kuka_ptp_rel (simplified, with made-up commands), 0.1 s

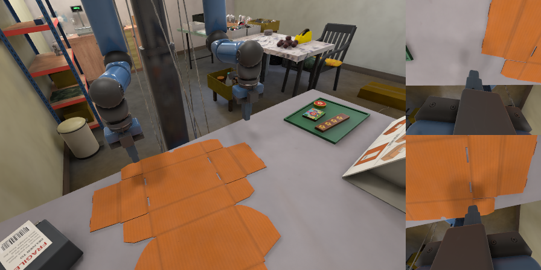R joints 14 -6 106 0 -100 -11, 387 -291 85, 0 1 -100, -6 -100 -1, 0. L joints -15 0 101 0 -102 3, 426 124 98, 0 0 -100, -20 -98 0, 0. Torso joints 792. Base. Camera 891 -288 495, -71 34 -61, 49 87 -9

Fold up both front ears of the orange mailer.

R: PTP_REL {A1 4.19, A2 -0.52, A3 -0.31, A4 0.00, A5 0.81, A6 -4.19}
L: PTP_REL {A1 -3.30, A2 0.49, A3 -2.13, A4 0.11, A5 1.59, A6 2.88}
L: GRIP(0.1)
